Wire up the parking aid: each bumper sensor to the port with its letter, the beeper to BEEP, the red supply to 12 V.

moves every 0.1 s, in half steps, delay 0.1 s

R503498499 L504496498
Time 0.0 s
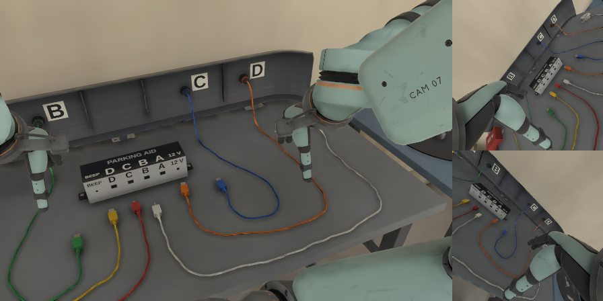C537 R527587363500600500479500598080t513490603i518589604m503590605e599532373 L436586349500600500521500402081t513510603i518411604m503411605e425580266

Lm500501500
Li498500500m500516499
Li496500500m500537488
Li496500500m501547468
Li497500500m502536463
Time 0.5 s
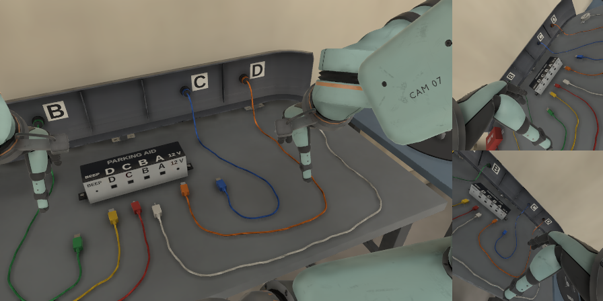C537 R527587363500600500479500598080t513490603i518589604m503590605e599532374 L436586349500600500521500402073t513510603i515411604m503438599e425580266

Lm501516473
hold
Lm500501494
Lm500500496
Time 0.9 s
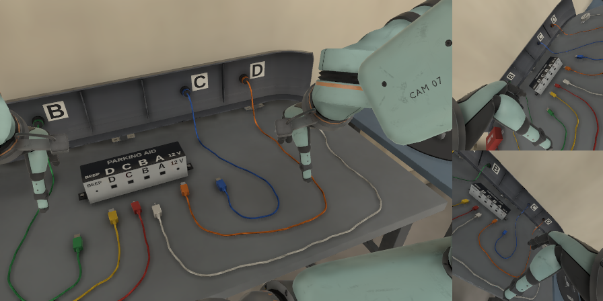C537 R527587363500600500479500598080t513490603i518589604m503590605e599532374 L436586349500600500521500402061t513510603i513411604m505463566e425580266

R505496499 L502500504502504501500t500494501i500505501
R510498503500502500500 L502506508501510503500t500489501i500511501
R517498510500506500500 L502516515501518505500t500488501i500512501
R523498516500508500500 L503522525503524507500t500488500i500513500
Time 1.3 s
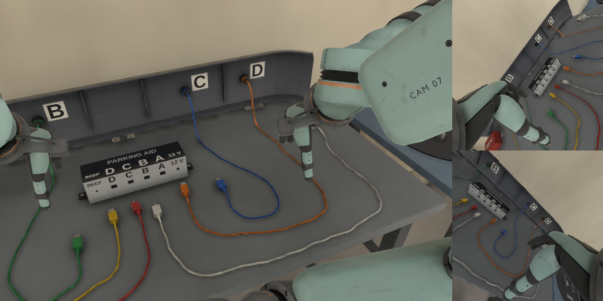C537 R528587364500600500480500598080t513490603i518589604m503590605e599532374 L436588351499600500516500401049t513503604i513420605m505463563e425581266

R532500521500510500500 L503526530505530508500t500488500i500513500
R539502528500512500500 L504530533505534508500t500488500i500512500
R543502533500516500500 L503530534505534508500t500487500i500512500
R547502538500518500500 L503530534505534508500t500490500i500510500
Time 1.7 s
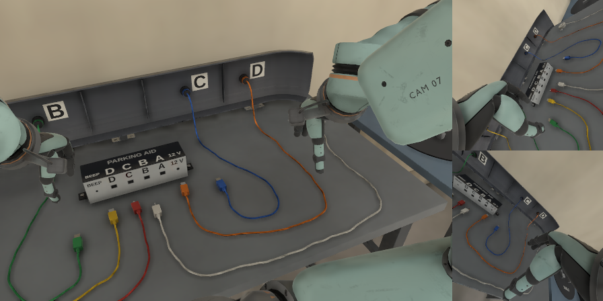C537 R535588370500600500488501599080t513490603i518589604m503590605e606533375 L436595358494600504492503400027t513489605i513435605m505463563e424583269

R551500540500518500500 L503532534505536508500t500492500i500505500
R554502542500518500500 L503532534505536508500t500498500i500503500
R556502543500520500500 L503530534505534508500i499500500
R558502544501520498500 L504530533507534509500t500497499i500506499m500500499
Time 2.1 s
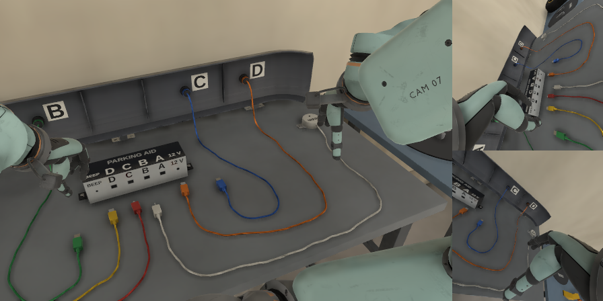C537 R546589379500600499502501600080t513490603i518589604m503590605e616534376 L436602367490599509465505406016t513481605i513442605m505463563e423585273

R558502544503520499500 L504532533507536509500t500498500i500501500
R558502544502520501500 L503532534504536509500t500494499i500505499
R554502542500520500500e542514500 L501532533504536509500t501488497i501510497m500500498
R553502541501518498500e538514499 L501530533505534508500t500501500i500499500m500500501
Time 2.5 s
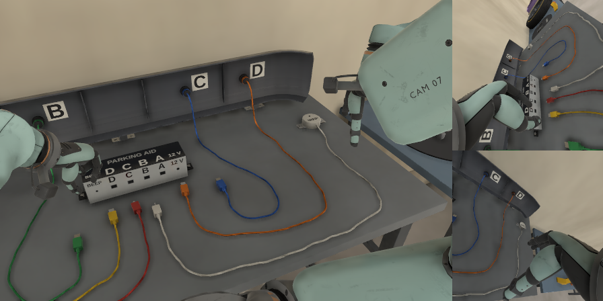C537 R558590389499600500518500598080t513490603i518589604m503590605e627535375 L436610375487598515441505419010t513477604i513445605m505463562e422586280

R547502538501516498500 L502530532505534508500t499504501
R543500533500516500500 L503528530505536508500i499493502
R537500527500514500500 L502526524507536509500
R532500524500510500500 L503524518505534510500t500501500
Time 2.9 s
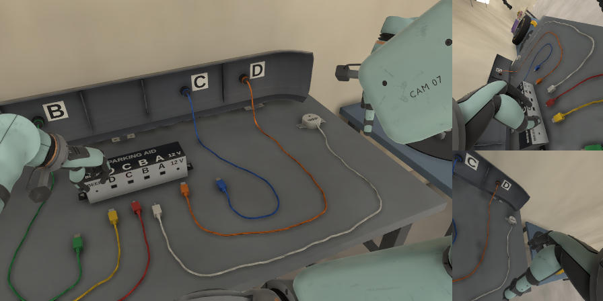C537 R568591398500600499530501595080t513490603i518589604m503590605e635538374 L435618382487597522421504439012t513478604i513443605m505463563e422593289

R525498517500508500500 L503528518504532509500
R517498510501506498500 L504538521503528507500
R510500503 L503556523502518504500
R504498500 L501572522
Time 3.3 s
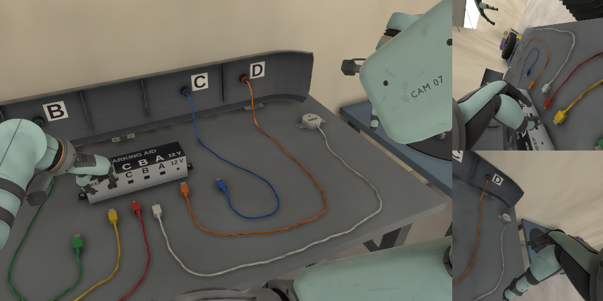C537 R573591401500600499535500594080t513490603i518589604m503590605e639539373 L436626388488595528409500458013t512478604i513443606m505463563e424600297

L501570514
L501554505
L503532499
L504514498
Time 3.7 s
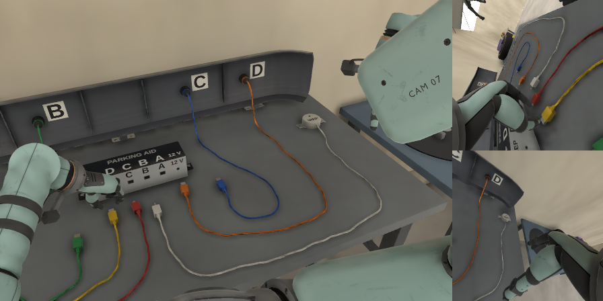C537 R573591402500600500535500594080t513490603i518589604m503590605e639539373 L435640391488595528409500459013t512478604i513443606m505463563e427609300

hold
hold
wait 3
R505496496 L504492498
hold
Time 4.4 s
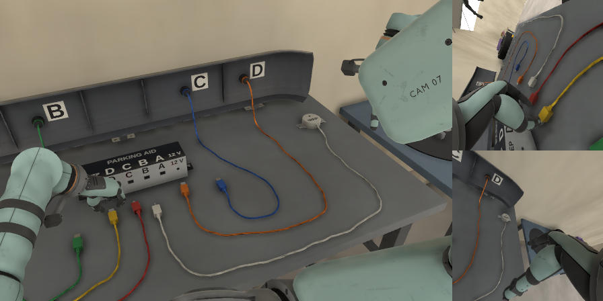C537 R573591402500600500535500594080t513490603i518589604m503590605e639539373 L436642391488595528409500459013t512478604i513443606m505463563e427611300

hold
hold
L502512497
L502526497
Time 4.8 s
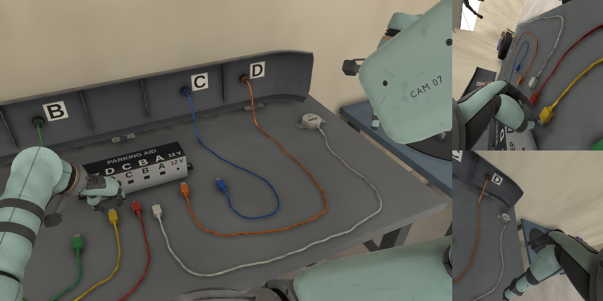C537 R573591401500600500535500594080t513490603i518589604m503590605e639538373 L436641390487595528409500459013t512478604i513443606m505463563e427610300

L504532498
L504532498t500497500i500503500
L504520498t500495500i500506500
L504508498
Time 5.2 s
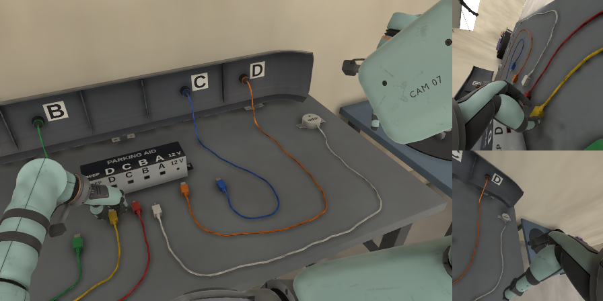C537 R573591401500600500535500594080t513490603i518589604m503590605e639538373 L436648390488595528409500459012t513478604i513443606m505463563e428614299

Lt500496500i500506500
L501498498i501504499
Lt502491497i502510496m500500498
Lt502485494i503516493m500500497
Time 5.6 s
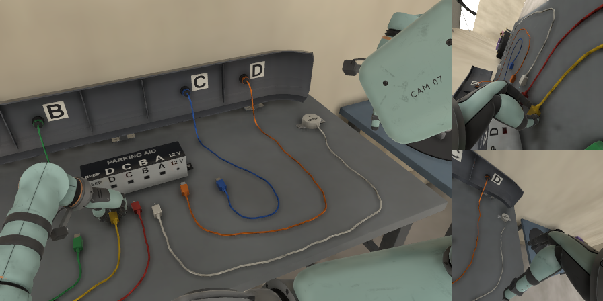C537 R573591401500600500535500594080t513490603i518589604m503590605e639538373 L436650390488595528409500459007t512475605i513448606m505463563e429615299

Lt502483494i503517493
Lm500500497
Li502516494
Lm500500497
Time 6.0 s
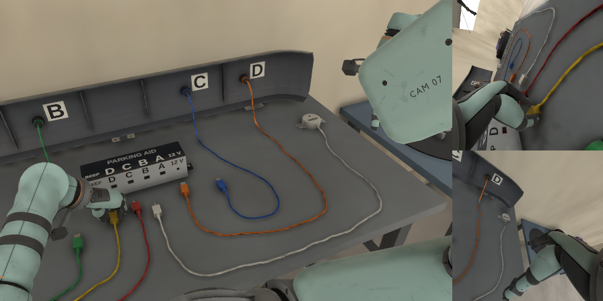C537 R573591401500600500535500594080t513490603i518589604m503590605e639538373 L436650390488595528409500459005t513474604i515449605m505463560e429615299

L503494499
L503480499
L508464502m500500498
L530460516
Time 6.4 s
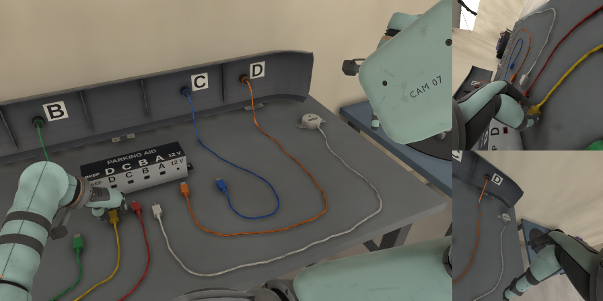C537 R573591401500600500535500594080t513490603i518589604m503590605e639538373 L436649390487595528409500459005t512474604i514449605m505463557e428614299

L553466532
L571480545t503483494m500500498
L580492553500502500500
L580498553e529520564
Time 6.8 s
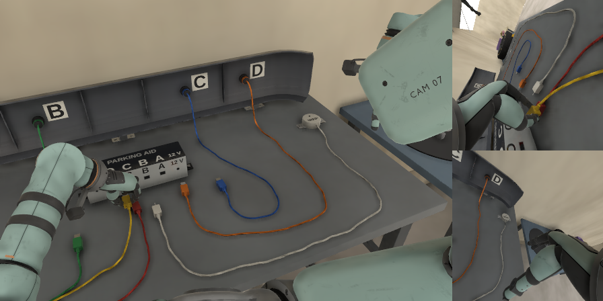C537 R573591401500600500535500594080t513490603i518589604m503590605e639538373 L446643397487595528409500459005t513474604i514449605m505463555e429613306

L576498548m500499498
R502496497 L562498537
L544498528502502501500
L522496525
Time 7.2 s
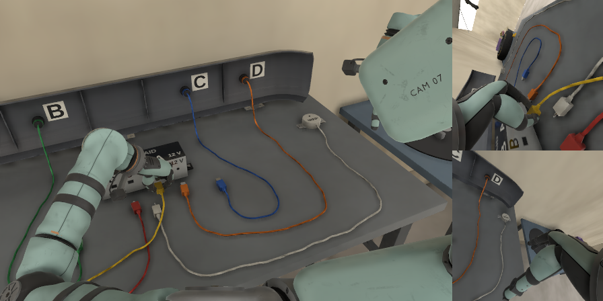C537 R573591401500600500535500594080t513490603i518589604m503590605e639538373 L462643408487595528408500460006t513474604i514449605m505462553e435616318

L507496523
L500498516
L498498508
hold
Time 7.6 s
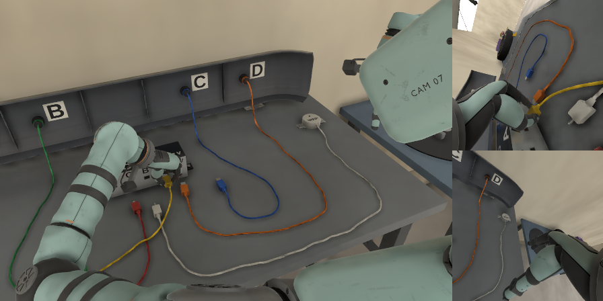C537 R573591401500600500535500594080t513490603i518589604m503590605e639538373 L464643413487595528408499461006t513474604i514449605m505462552e438616324

hold
hold
L498494499501498498500
L497494501500498496500
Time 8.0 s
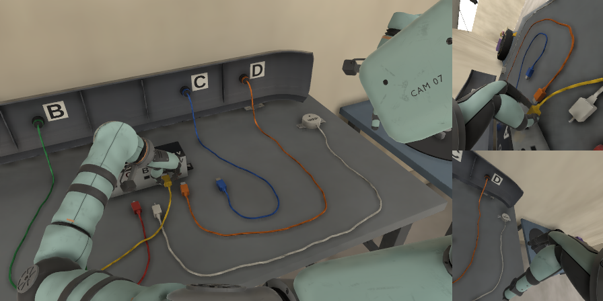C537 R573591401500600500535500594080t513490603i518589604m503590605e639538373 L464643413488595528408500460006t513474604i514449605m505462552e438616324

L496496502
L498496503
L500496504
L500496504500498500500
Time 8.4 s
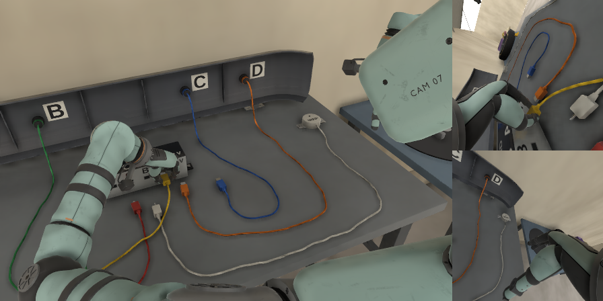C537 R573591401500600500535500594080t513490603i518589604m503590605e639538373 L463643414489595528408501460006t513474604i514449605m505462552e438616324

L500496504
L500496504500500500500
hold
L499498502
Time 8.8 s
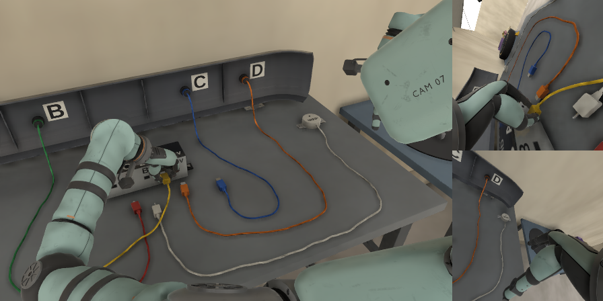C537 R573591401500600500535500594080t513490603i518589604m503590605e639538373 L463643415489595528409502459006t514474604i514449605m505462552e438615325

hold
hold
L496500502t501480493i503520492m500500501
L494500506t503469485i506530484
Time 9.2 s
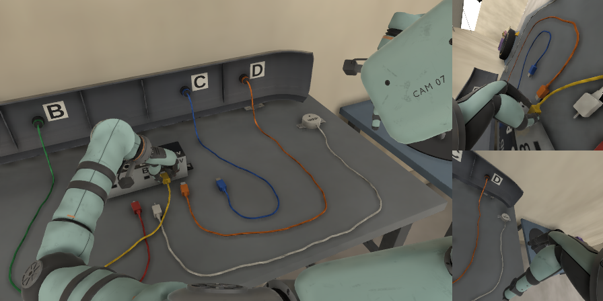C537 R573591401500600500535500594080t513490603i518589604m503590605e639538373 L463643416489595528409502459006t514474604i514449605m505462552e439615326

L493500508t504465481i507534479
L492500509t504465481i508535479
L490500508
L489502510t503466481i508535478
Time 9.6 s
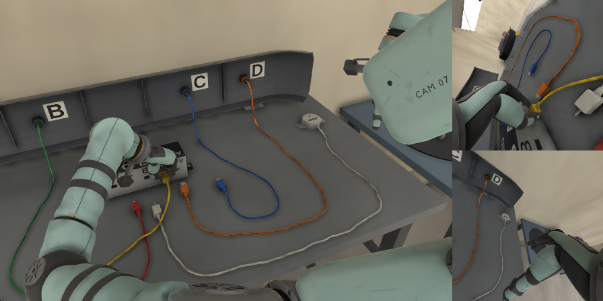C537 R573591401500600500535500594080t513490603i518589604m503590605e639538373 L462643417490595528408502460004t515472604i513449605m505462553e439615327

L488502512
L486504512
hold
hold
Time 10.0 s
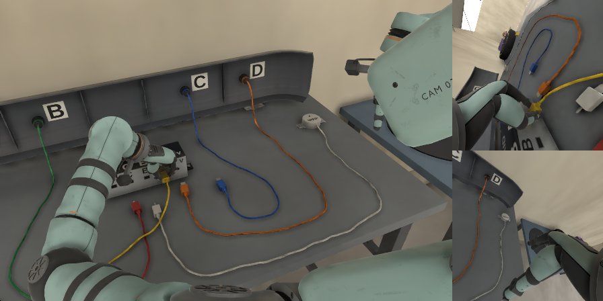C537 R574590401500600500535500594080t513490603i518589604m503590605e639538373 L461643417490595528408502460004t517472603i514448605m505462553e440615328

hold
hold
L496500502t500473487i505529485
L503498495t499490497i501511497
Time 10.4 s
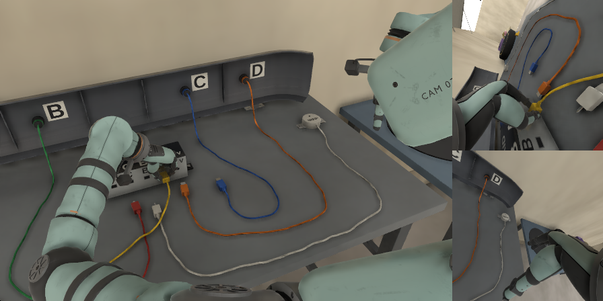C537 R574591401500600500535500594080t513490603i518589604m503590605e639539373 L462643417490595528408502460004t517472603i514448605m505462553e440615328

L502498497t500501500i500499500
L500498496i500499500
L505500487t500501500i500498500
L512502477501502503500t500502500i500499500
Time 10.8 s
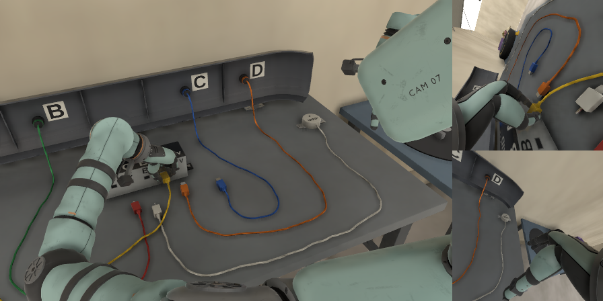C537 R573591402500600500535500594080t513490603i518589604m503590605e639538373 L462643417489595528409502459008t517474604i513446606m505462553e439615327

L514504473t500503500i500497500
L513504475502502501500t496502501i500504500m500501509
L507500485i500506500
L500498496t497501500
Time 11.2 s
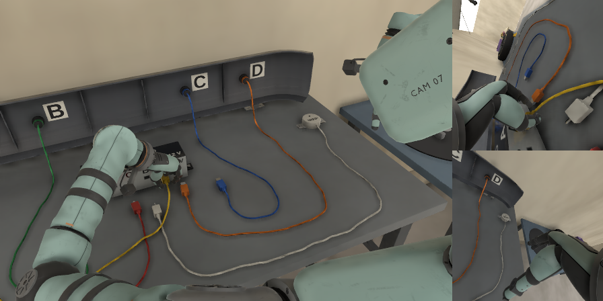C537 R573591401500600500535500594080t513490603i518589604m503590605e639538373 L464645412488595529408501461010t515477604i513446606m505463558e437617323

Lt499498500i500503499
Lt500492498i501507497m500501500
Lt499498500i500503500m500500501
Lt499496500
